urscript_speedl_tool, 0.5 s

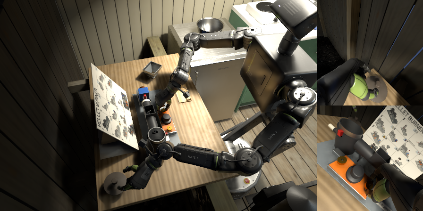R 22 920 726, 3 100 -1, -91 2 -41, 11, tips 11 28 124, 16 63 125, 7 45 63, -10 42 56, -22 42 51. L -151 861 323, -75 65 16, 20 -2 98, 35, tips 15 -12 124, 15 -81 125, 6 -44 74, -10 -40 66, -21 -39 60. Base. Camera 970, 0 77 64, 100 0 0

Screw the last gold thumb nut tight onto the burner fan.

speedl(in_tool([0.008, 0.000, 0.000, 0.00, 0.01, -0.01]), a=5) # right
rq_move(255) # right
set_thumb([0.004, -0.001, 0.000]) # right
set_index([0.000, 0.003, 0.002]) # right
set_middle([0.000, 0.000, 0.000]) # right
set_ring([0.000, 0.000, 0.000]) # right
set_little([0.000, 0.000, 0.000]) # right
speedl(in_tool([0.000, 0.001, 0.000, 0.00, 0.00, 0.00]), a=5) # left
rq_move(162) # left
set_thumb([0.000, 0.000, 0.000]) # left
set_index([0.000, 0.000, 0.000]) # left
set_middle([0.000, 0.000, 0.000]) # left
set_ring([0.000, 0.000, 0.000]) # left
set_little([0.000, 0.000, 0.000]) # left
set_base([0.000, 0.000, 0.000])
